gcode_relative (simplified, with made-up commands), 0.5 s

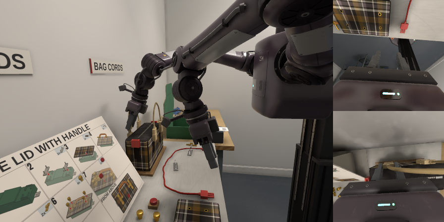R 656 26 190, 37 0 -93, 0 -100 1, 32. L 314 259 172, -34 0 -94, -1 -100 0, 46. Base. Camera 344 735 410, 20 -96 -21, -98 -20 -3

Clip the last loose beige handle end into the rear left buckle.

T1 G91 G1 X0.1 Y-0.6 Z-13.1 A0.4 B0.0 C0.2 S21.6
